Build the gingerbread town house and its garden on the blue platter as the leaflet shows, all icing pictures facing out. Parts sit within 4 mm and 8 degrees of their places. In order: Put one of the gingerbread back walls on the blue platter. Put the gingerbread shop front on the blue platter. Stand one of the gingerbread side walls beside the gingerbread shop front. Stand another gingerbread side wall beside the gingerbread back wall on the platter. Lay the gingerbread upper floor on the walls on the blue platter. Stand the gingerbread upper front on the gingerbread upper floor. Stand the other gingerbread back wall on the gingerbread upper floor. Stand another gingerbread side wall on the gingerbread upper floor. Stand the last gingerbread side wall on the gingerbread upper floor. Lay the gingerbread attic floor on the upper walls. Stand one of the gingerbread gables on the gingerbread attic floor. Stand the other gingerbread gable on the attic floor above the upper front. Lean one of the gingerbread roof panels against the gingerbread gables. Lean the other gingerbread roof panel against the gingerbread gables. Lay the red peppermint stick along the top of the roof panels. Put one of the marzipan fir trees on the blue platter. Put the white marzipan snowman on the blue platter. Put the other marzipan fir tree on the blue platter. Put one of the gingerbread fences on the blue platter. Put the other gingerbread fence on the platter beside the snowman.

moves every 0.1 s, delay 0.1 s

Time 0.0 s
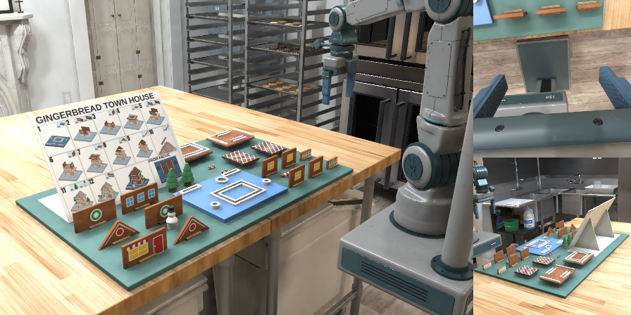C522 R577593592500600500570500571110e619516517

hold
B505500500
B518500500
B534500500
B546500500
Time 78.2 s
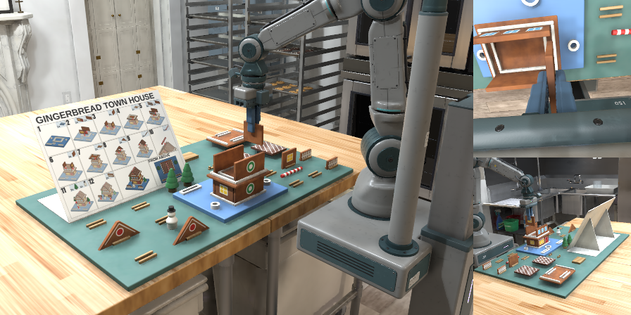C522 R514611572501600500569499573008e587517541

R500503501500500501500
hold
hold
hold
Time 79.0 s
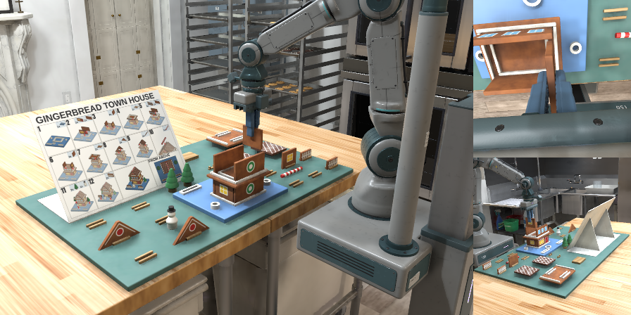C522 R514614572500600500569500573008e587517541

R500507500
R499511500
R500516500
R501520500
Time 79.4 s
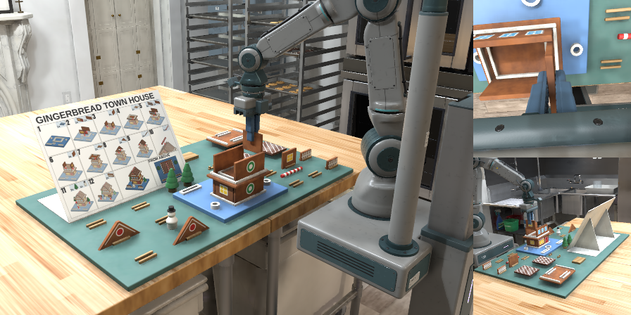C522 R514620572500600500569500573008e584518542

R500521500
R500519500
R500513500
R500509500
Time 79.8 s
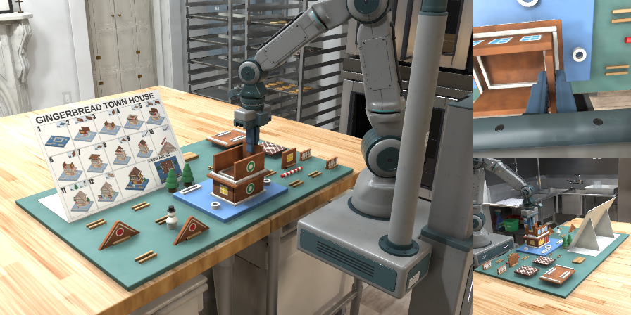C522 R514627572500600500569500572008e580518542

R500508500
R500507500
R501504500
hold
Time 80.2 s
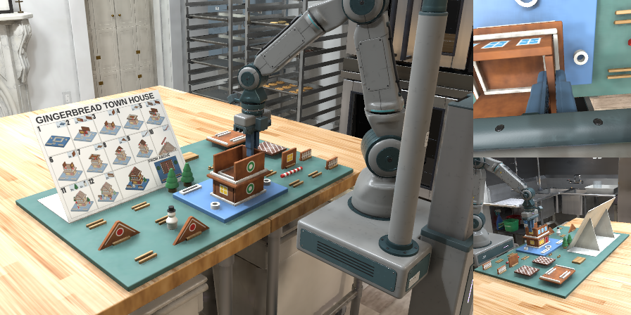C522 R514629572500600500569500573008e578519542

hold
hold
R500501500500500500510
hold
hold
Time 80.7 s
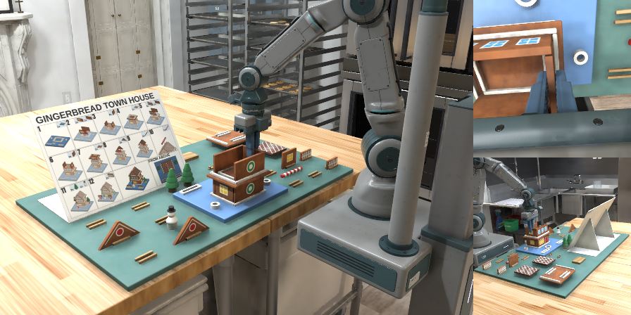C522 R514630572500600500569500573018e578519542

hold
R500499500
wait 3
R500494500
R500486500
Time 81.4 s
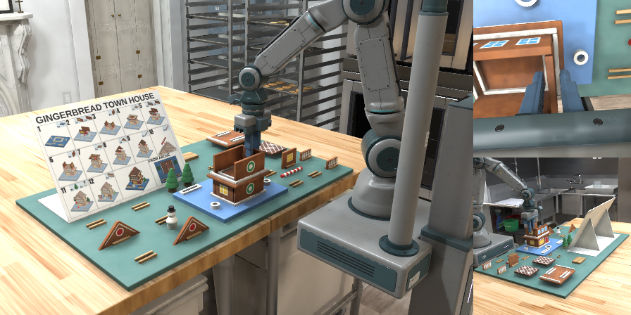C522 R514629572500600500569500573018e579519542

R501475501500499500500
R503469505500496500500
R509475515500488500500
R516488525500479500500
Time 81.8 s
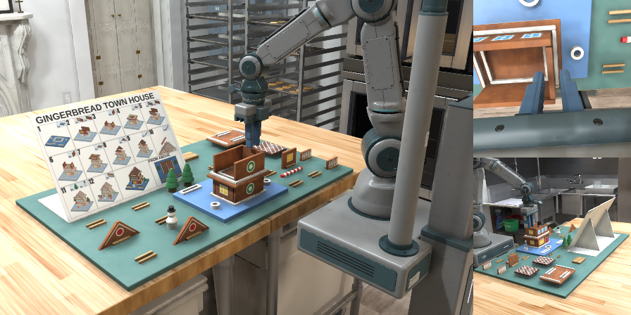C522 R515619573500600500565500576018e585517542

R523503536500468500500
R529515545501461500504
R531520549501457500500
R532521550500456500500
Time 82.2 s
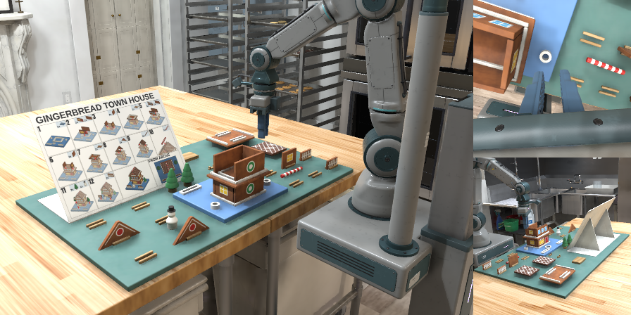C522 R525621590500600500522500598022e585518545

R532521550500456500500
R532521550501456500500e481506519
R530519547501458500500
R526518541501462500500
